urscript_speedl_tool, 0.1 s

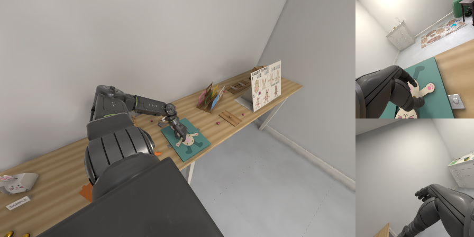R 561 122 -40, 27 21 94, 96 -5 -27, 81, tips 13 -10 103, 18 89 104, 3 90 105, -11 90 102, -24 88 86. L 13 626 427, -3 100 -5, -85 0 52, 16, tips 13 -20 104, 13 -60 105, 6 -36 62, -8 -34 54, -18 -33 49. Base. Head 56 46. Camera 669, 0 72 69, 100 0 0

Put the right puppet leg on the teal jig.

speedl(in_tool([0.000, 0.000, 0.000, 0.00, 0.00, 0.00]), a=5) # right
rq_move(0) # right
set_thumb([0.000, 0.000, 0.000]) # right
set_index([0.000, 0.000, 0.000]) # right
set_middle([0.000, 0.000, 0.000]) # right
set_ring([0.000, 0.000, 0.000]) # right
set_little([0.000, 0.000, 0.000]) # right
speedl(in_tool([-0.056, 0.145, -0.118, 0.11, 0.11, -0.98]), a=5) # left
rq_move(204) # left
set_thumb([0.000, 0.000, 0.000]) # left
set_index([0.000, 0.000, 0.000]) # left
set_middle([0.000, 0.000, 0.000]) # left
set_ring([0.000, 0.000, 0.000]) # left
set_little([0.010, 0.010, 0.014]) # left
set_base([0.000, 0.000, 0.00])
set_head([0.00, 0.00])
